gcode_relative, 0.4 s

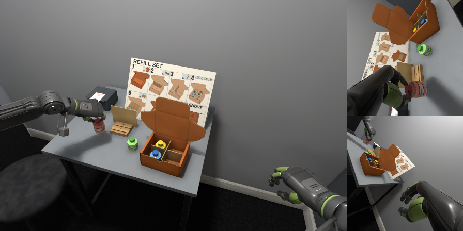R 443 -434 995, 38 13 -92, 75 54 38, 13, tips 15 33 125, 24 61 125, 6 61 126, -10 40 66, -21 39 60. L 605 254 918, 42 24 -88, -56 83 -5, 9, tips 15 -30 124, 17 -62 125, 7 -44 63, -10 -41 57, -22 -41 52. Base. Camera 76 -218 1506, 73 19 -65, 28 -96 3

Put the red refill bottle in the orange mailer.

T1 G91 G1 X0.0 Y0.0 Z0.0 A0.0 B0.0 C0.0 S13.1
T2 G91 G1 X-22.6 Y-82.8 Z35.3 A0.1 B0.0 C0.5 S0.0
T2 M100 (ring) -0.2 -1.2 -0.7
T2 M100 (little) -0.4 -0.9 -0.9
